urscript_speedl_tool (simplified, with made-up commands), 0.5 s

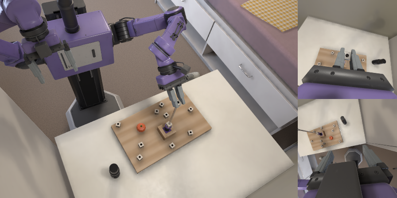R -236 569 407, 25 92 -30, -90 10 -43, 94. L 170 709 394, 38 69 -62, -85 0 -53, 20. Base. Camera 1042, 7 87 49, 100 -8 0

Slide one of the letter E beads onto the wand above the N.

right: speedl(in_tool([0.000, 0.000, 0.000, 0.00, 0.00, 0.00]), a=5)
right: rq_move(0)
left: speedl(in_tool([-0.063, -0.001, 0.060, 0.00, 0.00, 0.00]), a=5)
left: rq_move(254)
set_base([0.000, 0.000, 0.000])
